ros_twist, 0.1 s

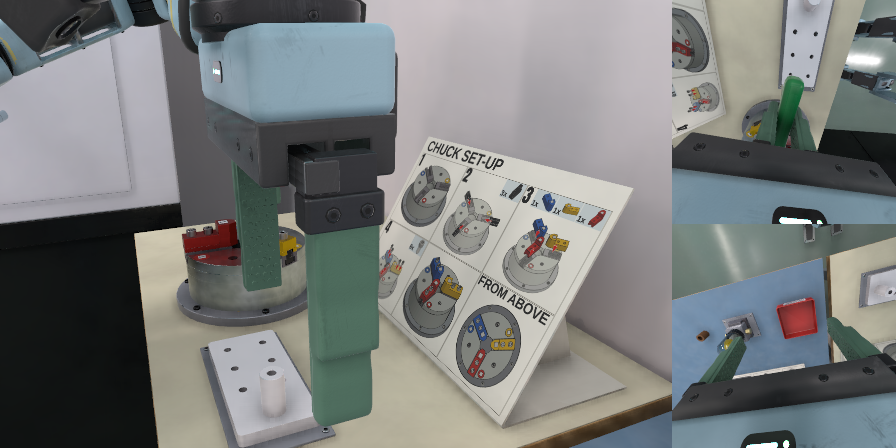R 312 -387 300, 0 0 -100, 0 100 0, 110. L 407 70 235, 0 0 -100, -99 13 0, 17. Base. Camera 255 -598 413, 34 89 -31, 93 -36 -2

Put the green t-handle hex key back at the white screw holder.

right_twist: {linear: {x: 0.000, y: 0.000, z: 0.000}, angular: {x: 0.00, y: 0.00, z: 0.00}}
right_gripper: {position: 0.110}
left_twist: {linear: {x: -0.050, y: -0.200, z: -0.046}, angular: {x: -0.01, y: 0.00, z: 1.87}}
left_gripper: {position: 0.000}
cmd_vel: {linear: {x: 0.000, y: 0.000}, angular: {z: 0.00}}
